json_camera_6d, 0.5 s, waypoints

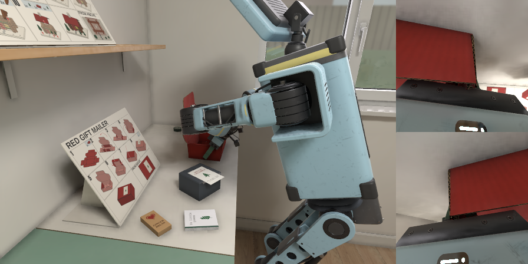R 95 35 1418, -55 74 40, -22 33 -92, 14. L 40 112 1210, -54 78 32, -22 24 -95, 14. Base. Camera 535, 2 -94 -34
{"right": {"position": [0.095, 0.035, 1.418], "rotation": [0.808, 0.589, 0.019, -0.221, 0.333, -0.917], "gripper": 0.014}, "left": {"position": [0.040, 0.112, 1.210], "rotation": [0.811, 0.583, -0.047, -0.225, 0.237, -0.945], "gripper": 0.014}, "base": [0.000, 0.000, 0.000]}

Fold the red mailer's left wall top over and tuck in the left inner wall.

{"right": {"position": [0.093, 0.039, 1.420], "rotation": [0.805, 0.593, 0.021, -0.220, 0.331, -0.918], "gripper": 0.013}, "left": {"position": [0.036, 0.115, 1.213], "rotation": [0.796, 0.605, 0.011, -0.227, 0.316, -0.921], "gripper": 0.012}, "base": [-0.001, 0.000, 0.000]}
